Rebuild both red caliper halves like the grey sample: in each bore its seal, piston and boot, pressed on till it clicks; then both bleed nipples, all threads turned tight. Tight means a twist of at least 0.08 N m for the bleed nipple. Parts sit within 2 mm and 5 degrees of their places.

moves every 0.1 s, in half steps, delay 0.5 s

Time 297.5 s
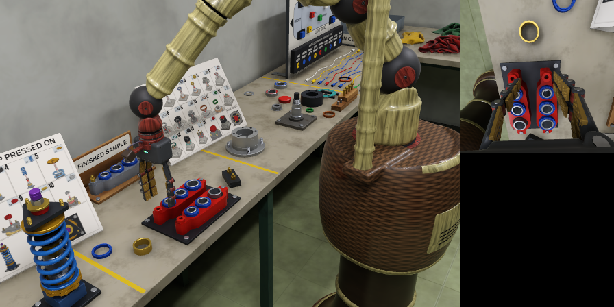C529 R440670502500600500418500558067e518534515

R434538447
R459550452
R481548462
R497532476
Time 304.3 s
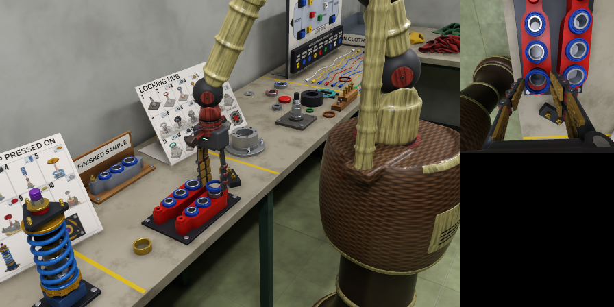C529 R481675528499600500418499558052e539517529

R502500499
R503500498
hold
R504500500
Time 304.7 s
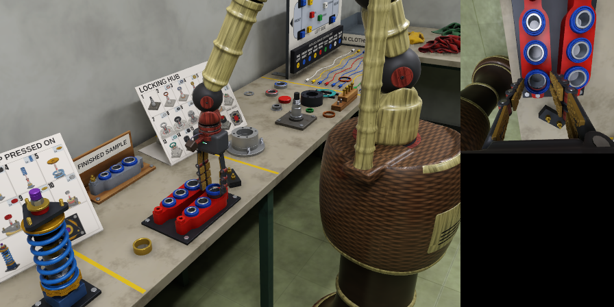C529 R481679529499600500418500558052e536520529

R504500500
R504502500
R503502501
hold
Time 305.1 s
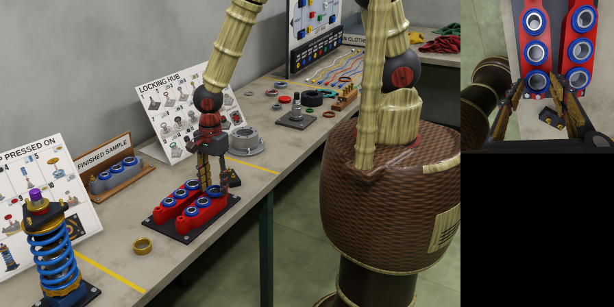C529 R481680528499600500418499558052e536520529

hold
hold
R503498501500500500510
R503498501500500500507
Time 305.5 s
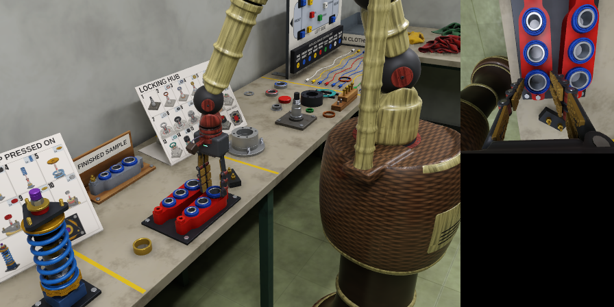C529 R481681528499600500418499558052e535521529

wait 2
Re490498499
hold
R502490499
R503480501
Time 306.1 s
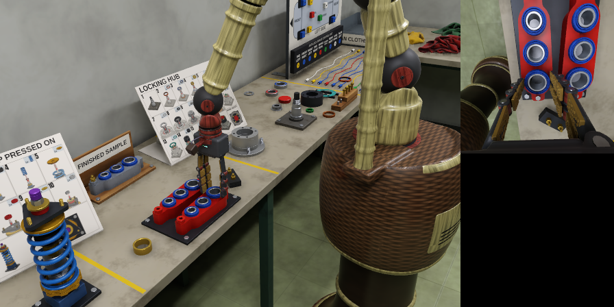C529 R481681529499600500418499558055e535521529

R503478501
R504486500
hold
R502496499
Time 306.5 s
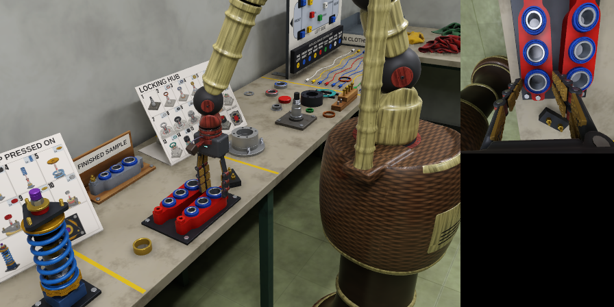C529 R481681529499600500418500558059e535521529

R500496500500500500483
hold
hold
hold
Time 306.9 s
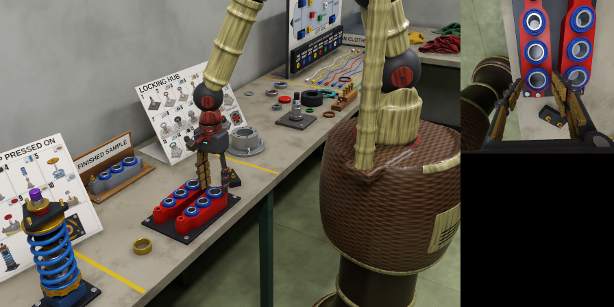C529 R481678529499600500418499558059e536519529

hold
hold
hold
hold
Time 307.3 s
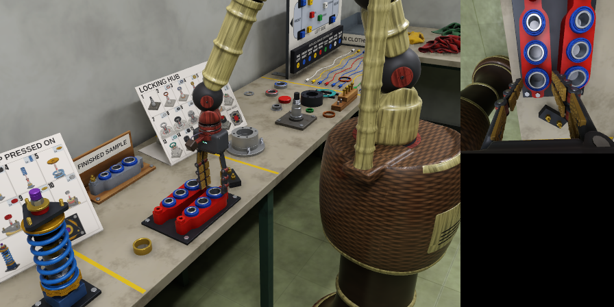C529 R481678529499600500418500558059e536519529

hold
R504502500
R504506500
R503510501
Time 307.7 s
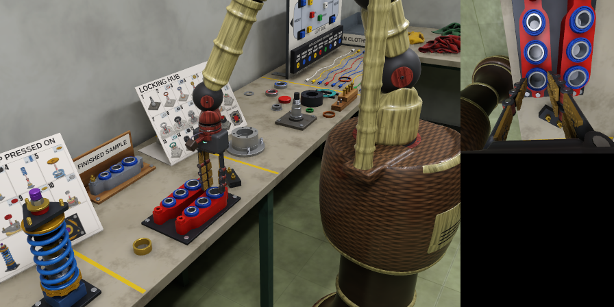C529 R481678529499600500418500558042e536519529

R502510499
R503514501
R503522501
R503528501
R502530499
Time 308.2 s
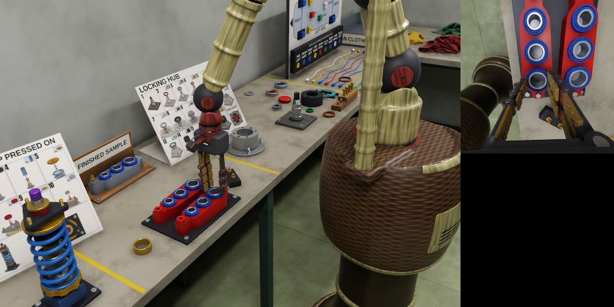C529 R481679529499600500418500558042e536520529

R502532499
R502528499501500502503
R503510498
R504490500501500502516
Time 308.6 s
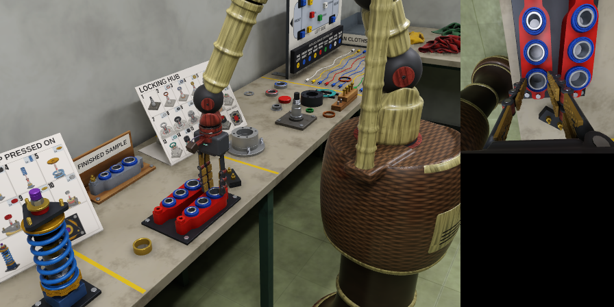C529 R481680529499600500418499558043e534521529

R503468501
R504452500
R509462499
R507484500498500501500
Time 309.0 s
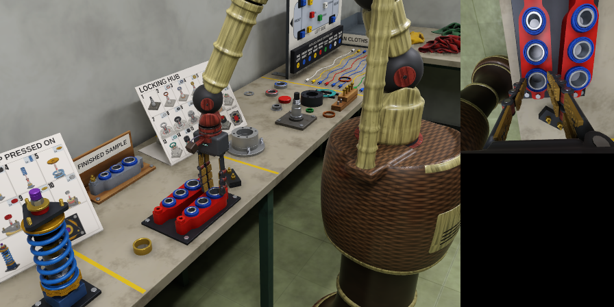C529 R481680529500600500418500558043e535521529

hold
hold
hold
hold
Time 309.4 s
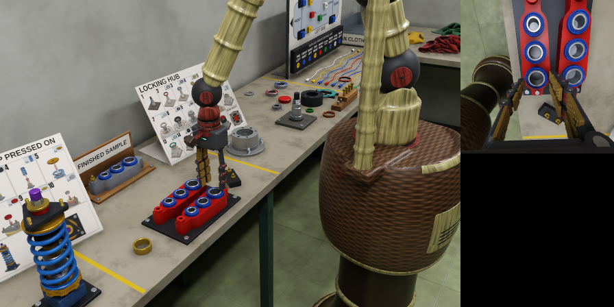C529 R481673529499600500418499558058e539516529

hold
R513486520500492500466
R522478547500482500500
R532480572500474500500
